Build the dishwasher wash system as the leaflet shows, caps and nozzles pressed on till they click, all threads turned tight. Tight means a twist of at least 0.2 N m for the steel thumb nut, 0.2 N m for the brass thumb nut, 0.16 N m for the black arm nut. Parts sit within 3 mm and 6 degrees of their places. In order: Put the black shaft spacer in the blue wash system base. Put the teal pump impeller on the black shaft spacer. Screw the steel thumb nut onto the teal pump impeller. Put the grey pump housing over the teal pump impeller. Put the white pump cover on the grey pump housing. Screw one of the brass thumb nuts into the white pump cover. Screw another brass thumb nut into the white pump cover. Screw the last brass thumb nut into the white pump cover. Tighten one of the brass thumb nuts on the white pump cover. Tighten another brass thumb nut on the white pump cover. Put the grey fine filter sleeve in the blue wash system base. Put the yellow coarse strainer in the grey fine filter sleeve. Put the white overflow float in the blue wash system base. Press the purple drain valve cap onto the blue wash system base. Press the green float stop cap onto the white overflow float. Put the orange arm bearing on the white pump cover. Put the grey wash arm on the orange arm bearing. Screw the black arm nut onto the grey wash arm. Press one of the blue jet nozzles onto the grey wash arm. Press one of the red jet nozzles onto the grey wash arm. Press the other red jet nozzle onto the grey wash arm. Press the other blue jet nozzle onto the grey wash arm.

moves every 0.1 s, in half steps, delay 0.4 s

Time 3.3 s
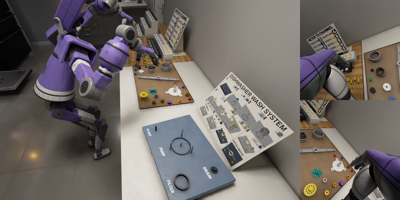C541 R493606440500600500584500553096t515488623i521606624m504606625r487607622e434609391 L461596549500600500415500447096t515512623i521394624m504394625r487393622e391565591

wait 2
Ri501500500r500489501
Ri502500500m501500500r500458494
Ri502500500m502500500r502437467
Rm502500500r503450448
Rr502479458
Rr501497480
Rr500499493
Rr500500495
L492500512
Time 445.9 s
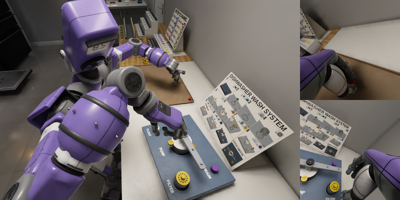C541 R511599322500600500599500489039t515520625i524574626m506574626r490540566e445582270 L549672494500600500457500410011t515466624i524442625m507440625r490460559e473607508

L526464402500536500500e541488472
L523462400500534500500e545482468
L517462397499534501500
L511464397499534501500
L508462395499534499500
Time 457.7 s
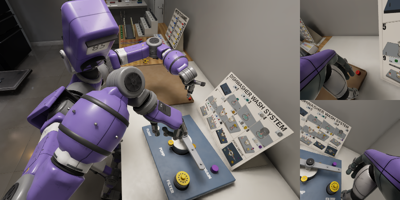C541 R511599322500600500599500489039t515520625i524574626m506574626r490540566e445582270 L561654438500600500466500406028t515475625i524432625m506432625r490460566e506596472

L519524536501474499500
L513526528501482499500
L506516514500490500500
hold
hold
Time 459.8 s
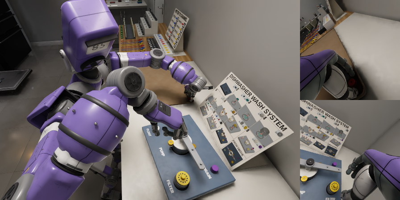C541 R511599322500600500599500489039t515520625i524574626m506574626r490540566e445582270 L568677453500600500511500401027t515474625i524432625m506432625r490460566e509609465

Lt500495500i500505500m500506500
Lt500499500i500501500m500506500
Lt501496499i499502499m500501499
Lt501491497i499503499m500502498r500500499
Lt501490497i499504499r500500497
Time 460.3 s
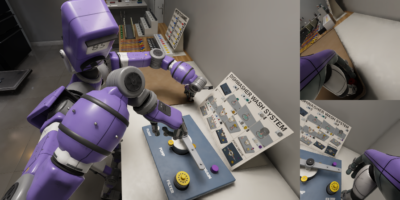C541 R511599322500600500599500489039t515520625i524574626m506574626r490540566e445582270 L568677453500600500511500401013t515467625i524439626m506440626r490460566e509609465

hold
Lt500493498m499504498r500500497
Li499505498r500500497
L500496500
L500488500t501492498r500500497
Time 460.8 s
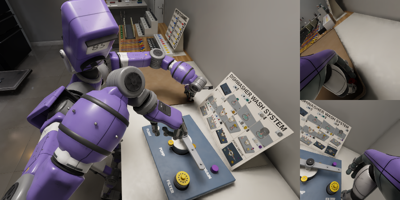C541 R511599322500600500599500489039t515520625i524574626m506574626r490540566e445582270 L568677453500600500511500401011t515465624i524439626m507440625r490460564e509609465

L500470497500502500500
L498456490500506500500r500499497
L493454472500516500500
L489462455500526500500t501491497i499505499
L488470444500534500500r500499499
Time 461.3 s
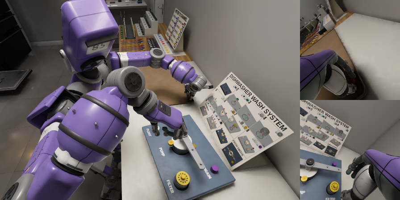C541 R511599322500600500599500489039t515520625i524574626m506574626r490540566e445582270 L568675453500600500510500401011t514466624i524440625m506441625r490460560e509608466

L488476438499536501500e504476493
L487478437499536501500t501491497i499506498r500499499
L485478436500536500500m500504498r500499499
L485478439500536500500t501490497
L485478439501538501500
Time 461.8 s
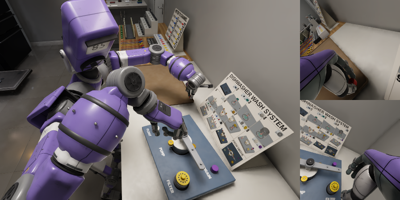C541 R511599322500600500599500489039t515520625i524574626m506574626r490540566e445582270 L565664441501600500486500401010t514465624i524439626m506441625r490458557e509602467

L487478440500536500500
L487478437499536501500
L488478438499536501500e505482483
L488478438500536500500e503480484
L487476437500538500500e505482480
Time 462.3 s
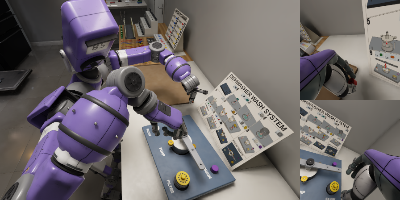C541 R511599322500600500599500489039t515520625i524574626m506574626r490540566e445582270 L562659426500600501455501410010t514466624i524440625m506441625r490457556e509598465

L487478437499538501500e503482481
L485478439499536501500
L485478439500536500500
L487478437499538499500
L487478437499538499500
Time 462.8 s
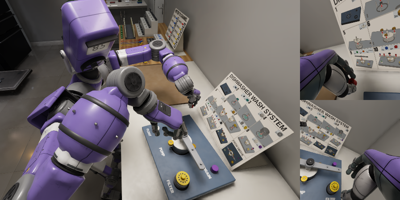C541 R511599322500600500599500489039t515520625i524574626m506574626r490540566e445582270 L558652407500600500425500433010t514466624i524440625m506441625r490457556e511593459

L487478440500536500500
L487476440500536500500e502482477
L487478437499538501500
L487478437499538501500
L487478437500536500500
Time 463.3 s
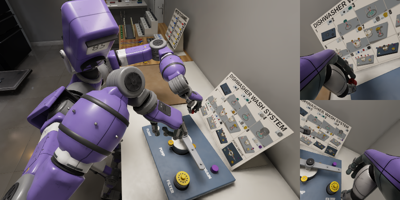C541 R511599322500600500599500489039t515520625i524574626m506574626r490540566e445582270 L554646391500600500407501462010t514465624i524440625m506441625r490457556e512590454

L487476437499536499500
L485478439500536500500
L487478440500536500500e499488475
L487478437499538501500e499488477
L488478438497538500500
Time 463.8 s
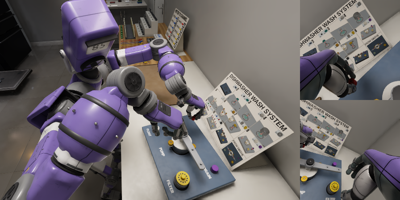C541 R511599322500600500599500489039t515520625i524574626m506574626r490540566e445582270 L550640373500600500400500496010t514465624i524440625m506441625r490457556e512587447

L487476440499536499500
L487478440500536500500
L487478437500536500500
L487480437499536499500
L487482440499536499500e497498468
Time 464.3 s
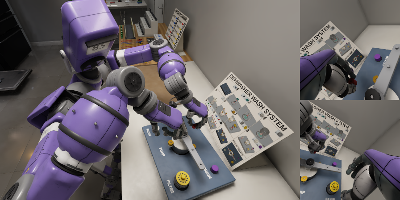C541 R511599323500600500599500489039t515520625i524574626m506574626r490540566e445582270 L547634357500600500405500531010t514465624i524440625m506441625r490457556e512585440

L487488443499534501500e497500465
L490502454500528500500t502490497i498507498m500503499
L492514466500520500500
L496514483499510501500
hold
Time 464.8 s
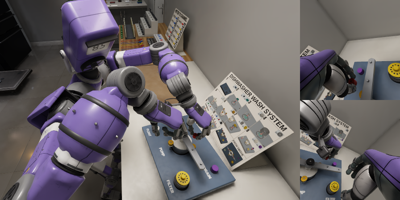C541 R511599322500600500599500489039t515520625i524574626m506574626r490540566e445582270 L543629342500600500418500558010t514465624i524440625m506441625r490457556e512585432

L500500500499500499500
hold
hold
L499520510488500495500
L498540517477500493500
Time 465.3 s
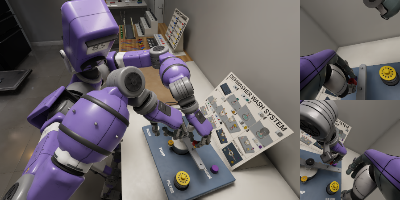C541 R511599323500600500599500489039t515520625i524574626m506574626r490540566e445582270 L542631336500600500426500568010t514466624i523440626m506441625r490457556e511587427

L497544516476500494500
L498534509483500495500
L499524501491500498500
L499514499
L501508499
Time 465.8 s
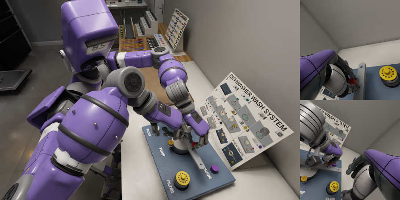C541 R511599323500600500599500489039t515520625i524574626m506574626r490540566e445582270 L542637338504599487427512567010t514466624i523440626m506441625r490457556e513593436

L501504499
L501502496
L501502496
L501502496
hold
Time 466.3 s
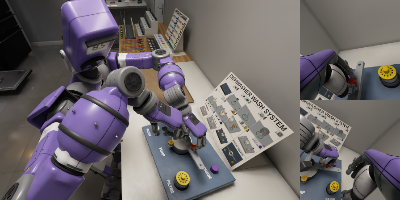C541 R511599323500600500599500489039t515520625i524574626m506574626r490540566e445582270 L542641338505599484427515566010t514466624i523440626m506441625r490457556e514597437

L500504497509500502500e498482485
L501504496519500506500
L503504494523500507500t501491497
L503504494522500506500
L500504497513500504500
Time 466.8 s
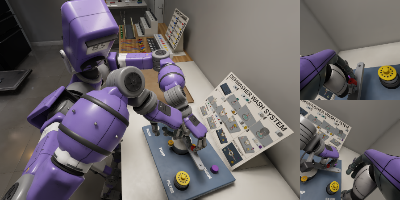C541 R511599323500600500599500489039t515520625i524574626m506574626r490540566e445582270 L542641337505599484427514567010t514465624i523440626m506441625r490457556e514597437

hold
hold
L500504500504500501500t501488497i499509497m500505499
L501508499507500501500t503479493i498513495m500509497r500500501
L501510499506500500500t504471488i497517493m500513494
